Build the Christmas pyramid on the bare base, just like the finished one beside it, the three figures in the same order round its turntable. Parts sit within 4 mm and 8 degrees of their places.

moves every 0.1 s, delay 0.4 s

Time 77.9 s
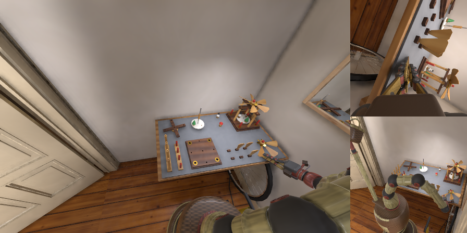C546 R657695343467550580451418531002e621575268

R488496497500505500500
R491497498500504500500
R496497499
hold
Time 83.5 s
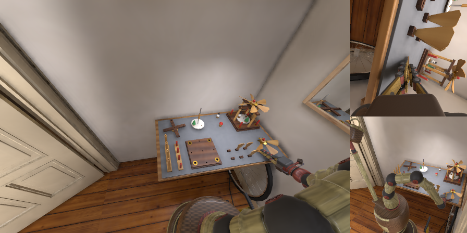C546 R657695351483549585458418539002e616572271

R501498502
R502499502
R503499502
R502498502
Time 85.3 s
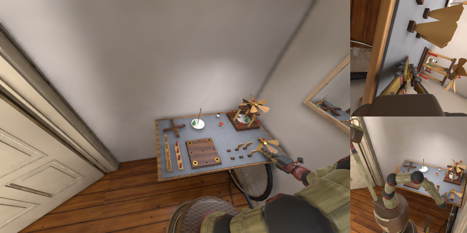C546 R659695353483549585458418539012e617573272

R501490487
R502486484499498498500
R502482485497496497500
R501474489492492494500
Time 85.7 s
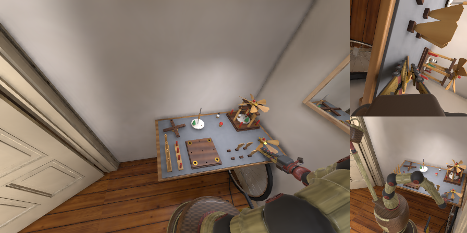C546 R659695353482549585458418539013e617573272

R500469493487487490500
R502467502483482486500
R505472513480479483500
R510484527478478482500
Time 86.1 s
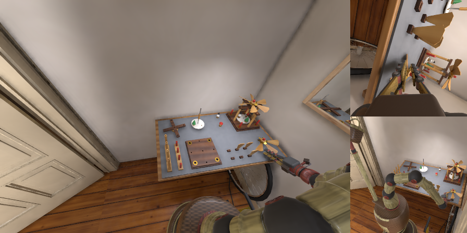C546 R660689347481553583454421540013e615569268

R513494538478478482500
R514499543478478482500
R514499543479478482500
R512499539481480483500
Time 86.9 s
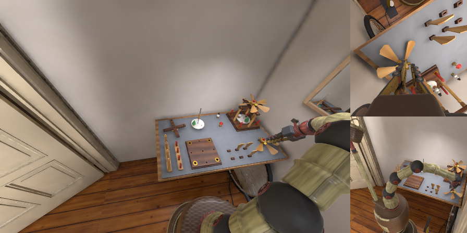C546 R669678368486597521405481524013e606564292

R500505501495494495500
R499502499
R499500499
hold
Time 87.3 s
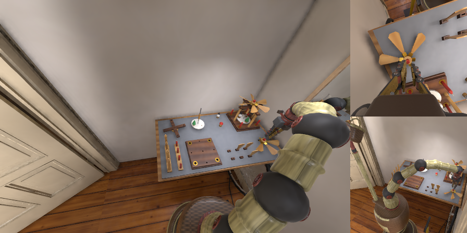C546 R671680376497600503400497509013e605569302

hold
hold
hold
R498502498500500500517
R498506498
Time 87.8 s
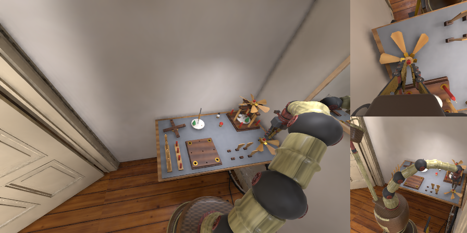C546 R671681376500600500400500506013e604571305

R498508497
R499509498
R499511498
R499513498
R498511498
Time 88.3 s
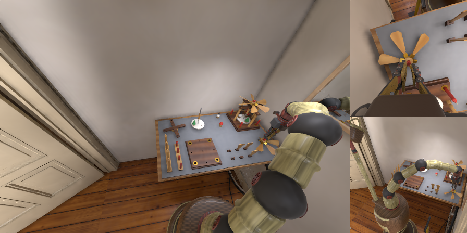C546 R671684376500600500400500506017e605572305

R499507499
hold
hold
hold
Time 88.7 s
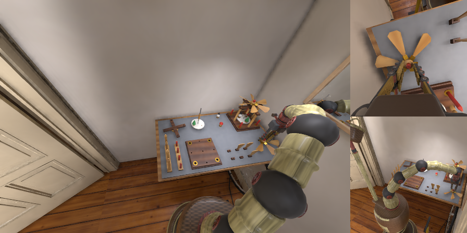C546 R671689375500600500400500506030e606573306

hold
R499498499500500499470
hold
R498498499
hold
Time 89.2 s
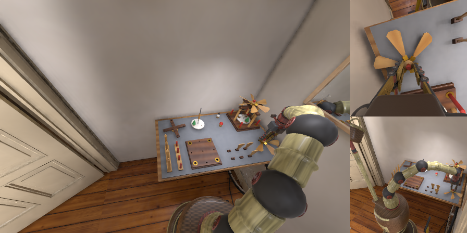C546 R671691375500600500400500506030e606574306

hold
hold
hold
hold
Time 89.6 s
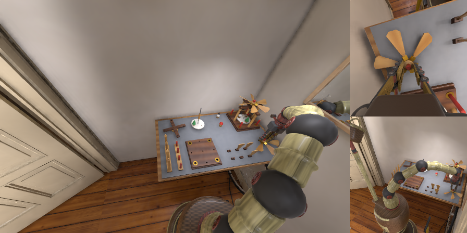C546 R671691375501600500400501506030e606574306

hold
hold
R499497498500499500500
R498494497500492500500
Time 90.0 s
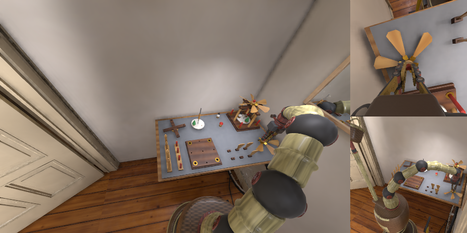C546 R671691375501600500400501506014e606574306

R496491495500484500500
R494491492500476500500
R492493491500470500500
R492496490500468500500
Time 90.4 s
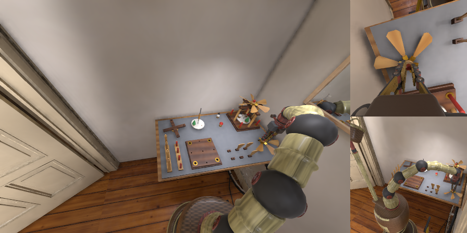C546 R671690375501600500400501501013e605574306

R493497491500468500500
R493499491499467500500
R493498491499467500500
R492500490499468500500
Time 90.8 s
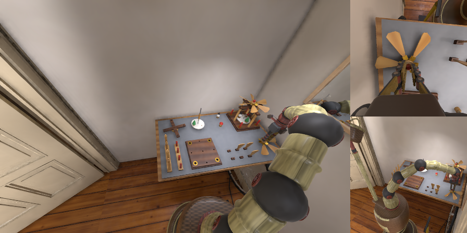C546 R668688372501600500408501460013e603570303

R493502491500469500500
R494504493500474500500
R495505494500482500500
R497502497500490500500
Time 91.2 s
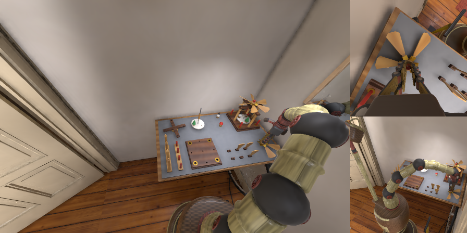C546 R666688368500600500433500426013e602568302

hold
hold
R499498499500500499513
hold
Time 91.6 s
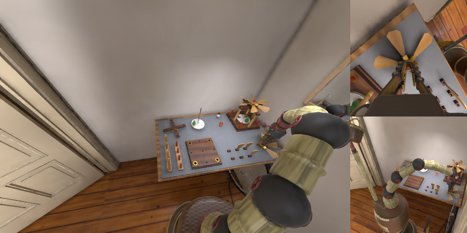C546 R664691366500600500462500407013e601567300

hold
hold
hold
hold
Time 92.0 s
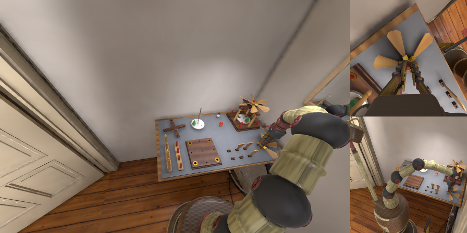C546 R664691366501600500463500407013e601567300

hold
hold
R499497499
R499489499
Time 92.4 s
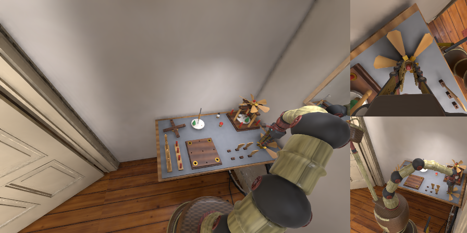C546 R664691366501600500463500407026e601567300

R498480498
R494472498500499498500
R487469496499497494500
R474470494499493487500
R461473492498490480500
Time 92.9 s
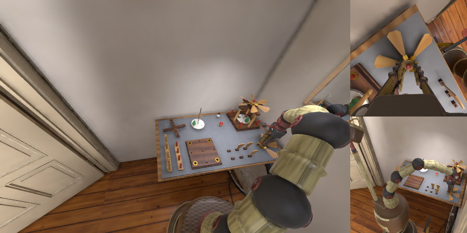C546 R664688366501600500463500407027e601566300

R453475490497489476500
R451478490497488475500
R450483490497487475500
R449486490497487476500
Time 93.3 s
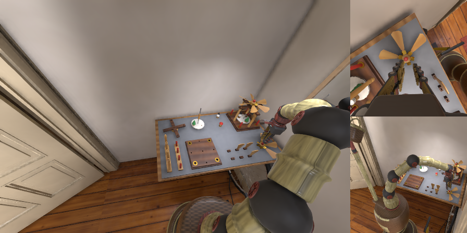C546 R656677364515599500470504405027e591557295

R449487490497488476500
R450488491497489477500
R456492492497490480500
R464496494498492483500
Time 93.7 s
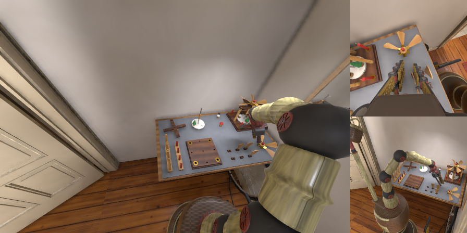C546 R636668360550586502491508401027e568545284

R474504495499494487500
R481511496499496491500
R491518498499498495500
R498523499
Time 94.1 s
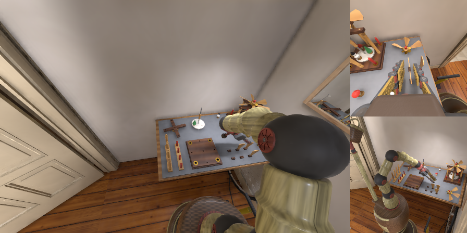C546 R616664357575566510510505401027e554545276

R501525499
R501523499
R501517499
R500512499
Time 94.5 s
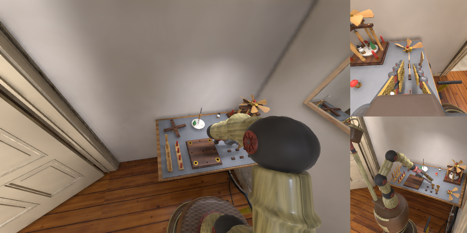C546 R609672356582556514515502401027e550550282

hold
R500501499
hold
hold
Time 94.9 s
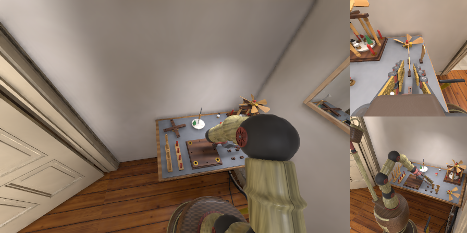C546 R609679356582556513515502401027e550554286

R501498499
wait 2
R502499498
hold
R502498499
hold
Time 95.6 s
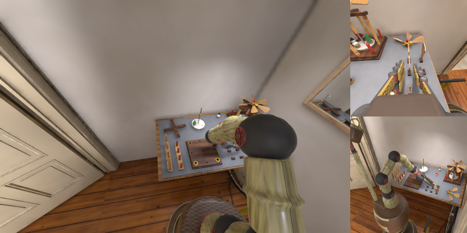C546 R609681356581557514515502401027e550555287

hold
R500499499500500500474
hold
hold
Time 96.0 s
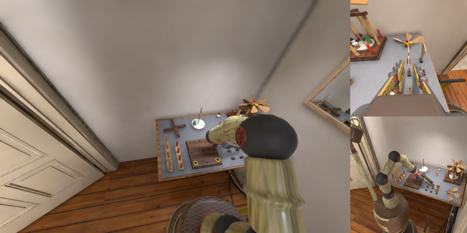C546 R610680356581557514515502401027e550555287

hold
hold
hold
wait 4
R501496499
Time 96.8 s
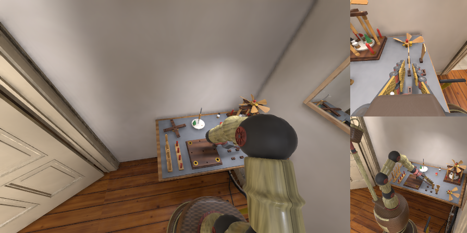C546 R610681356581557514515502401019e550555287

R501491499
R500485498500501501500
R500480498501503503500
R500473498503507506500
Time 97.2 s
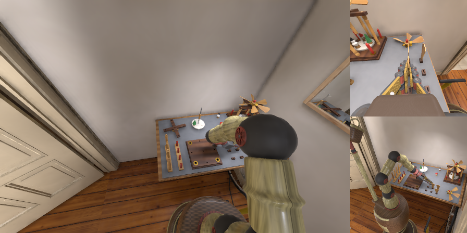C546 R610680356581557514515502401002e550555287

R501463498505511510500
R502456495506516514500
R505452490508521518500
R510456484509524520500
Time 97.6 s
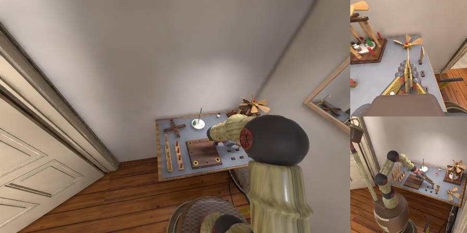C546 R610674356580559512512503401002e550552283

R517469476510526522500
R523483469510527523500
R527495465510528524500
R528502465510528523500
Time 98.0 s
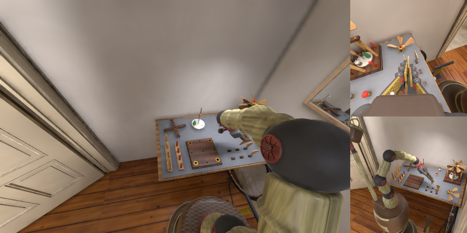C546 R612654352563577498480515403002e552540268

R528505468511527522500
R526506473511527522500
R525508476511527522500
R525511480511527522500
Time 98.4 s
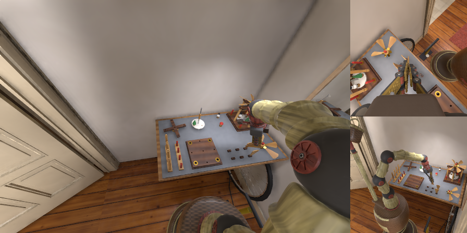C546 R620650340534594492443514419002e555537262

R525511484511527521500
R524512487511527521500
R523514490512527521500
R522515493512527521500
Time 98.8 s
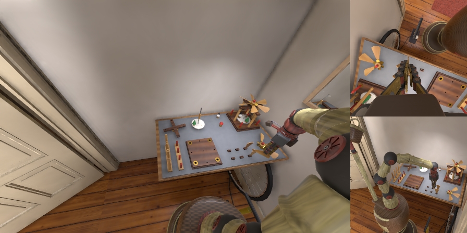C546 R633655328495600504411497455002e568538262

R522515496512527521500
R522516498512527521500
R522517499512527521500
R520520502512527521500
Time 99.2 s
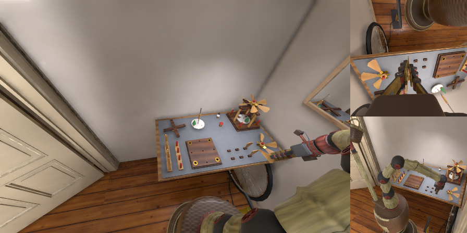C546 R643661324470591528405471491002e585543263

R516526506512527521500
R509533511511525519500
R499538517509520514500
R492537519506515510500
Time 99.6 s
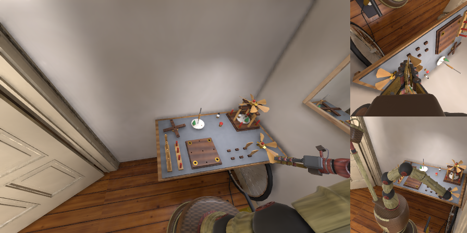C546 R652668325460575553418445517002e598551262

R490532517504510507500
R491524511503506505500
R494516505501503502500
R496509502
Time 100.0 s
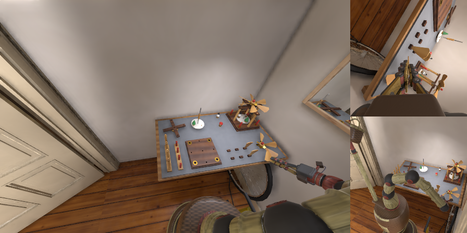C546 R655683331465555576444423530002e612563261

R497503500500500500500
hold
hold
hold
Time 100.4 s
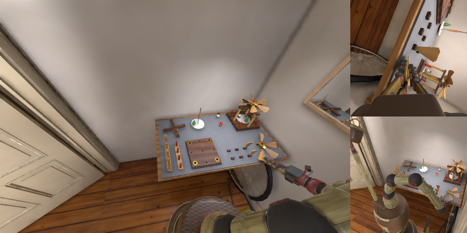C546 R653693335468550580451418532002e618571263

hold
hold
R497498500
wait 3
R502501501500499500500
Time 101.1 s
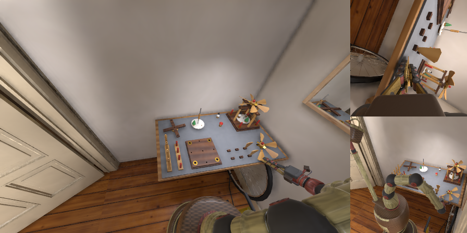C546 R652694335468550580452418531002e618572263

R505502503500498500500
R505502504500498500500
R504500505
R502498505
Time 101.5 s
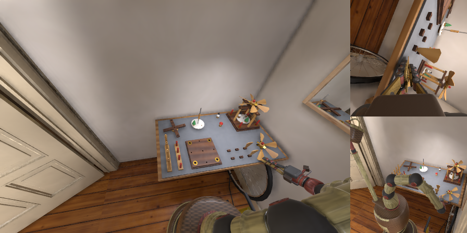C546 R652694335468550580452418531002e618571264

R501497504
R501497502
R501497501
R500499501
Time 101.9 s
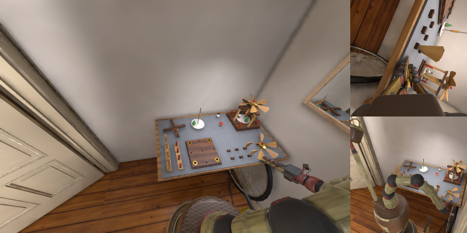C546 R654695337466550579451418530002e620574265

R500501502
R500500502
R501498503
R501497504500500500500
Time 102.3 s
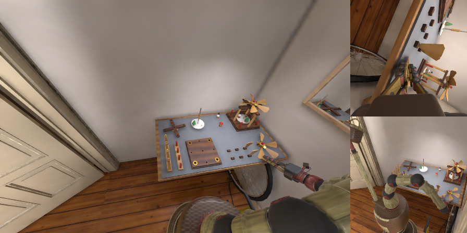C546 R655695339466550579451418531002e621574266

R502498504
R501498503
R501498503
R501498502
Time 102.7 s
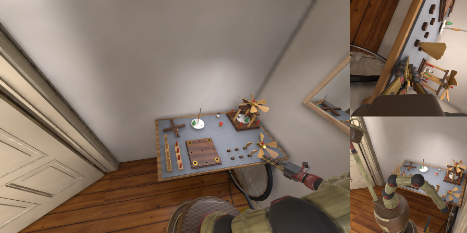C546 R656695340466550580451418530002e621575267

R501499502
hold
hold
hold
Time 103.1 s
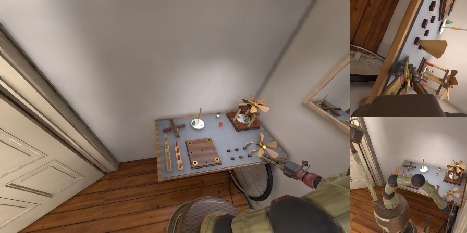C546 R657695342466550579451418530002e621575268

R499498499500500500510
R499498499500500500507
hold
hold
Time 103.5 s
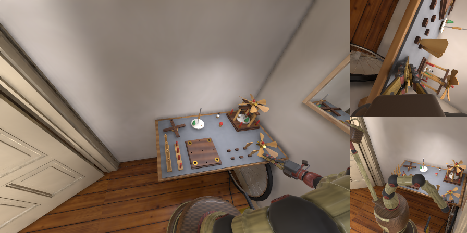C546 R657695343466550580451418530002e622576268

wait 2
R500496495
R503492489
R505486486499499499500
R505482486498498497500
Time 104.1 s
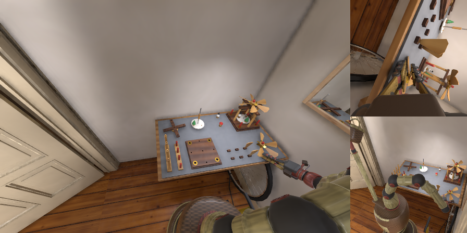C546 R657695343466550580451418530013e622576268

R504475489494494493500
R502466492488489489500
R503464503483485484500
R503472519479481479500
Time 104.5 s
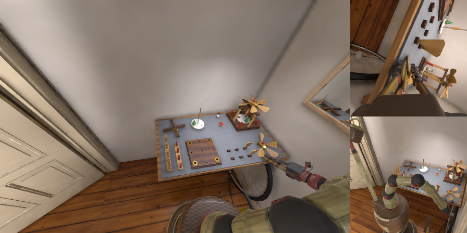C546 R658693339466551579451419530013e621574266

R505484535477479477500
R506493547477479477500
R506500551478480478500
R505500549480481479500
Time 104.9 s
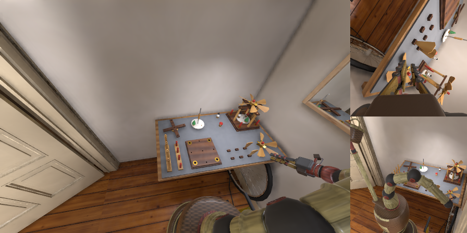C546 R660681337465567565434433534013e612562267

R503500540483483481500
R502502529486486484500
R501506517489490488500
R500507507493494492500
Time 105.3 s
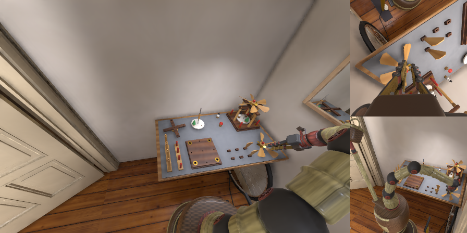C546 R664678357480595524406474523013e603560288

R500505501497496495500
R499501499
hold
R498498499500500500500
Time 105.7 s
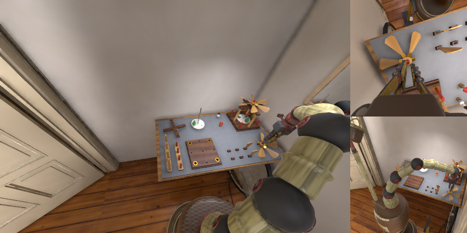C546 R665679367496600503400496509013e601564297

hold
R499501499500500500517
R499504499
R499507498
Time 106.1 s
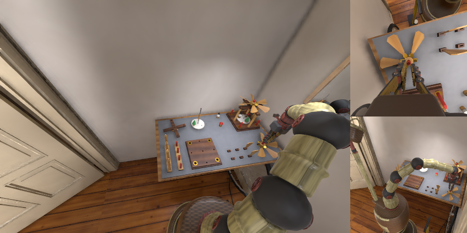C546 R665681367500600500400500505013e600564299

R499508499
R499510499
R499512499
R499512498
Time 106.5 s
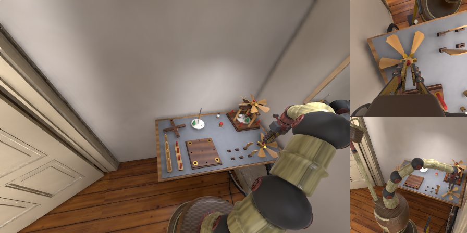C546 R665682367500600500400500505014e600565299

R499509498
R499504499
hold
hold
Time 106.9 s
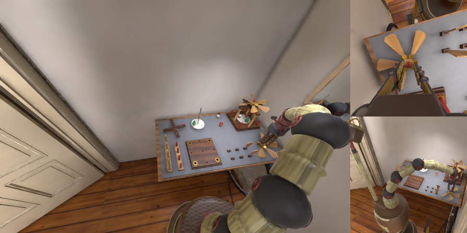C546 R665688367500600500400500505030e601567300

hold
R499498499500500500470
hold
hold
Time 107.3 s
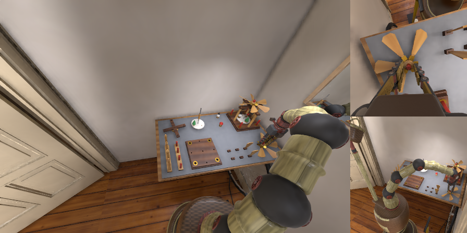C546 R665691367500600500400500505030e602568301

hold
hold
hold
hold
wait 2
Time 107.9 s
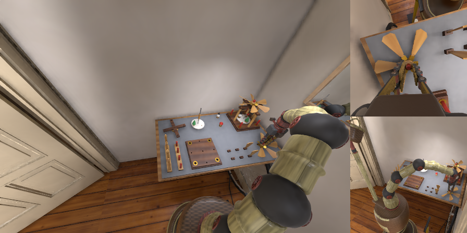C546 R665691367500600500400500505018e602568301

hold
R499498499500497500500
R498498498500490499500
R498498498500483499500
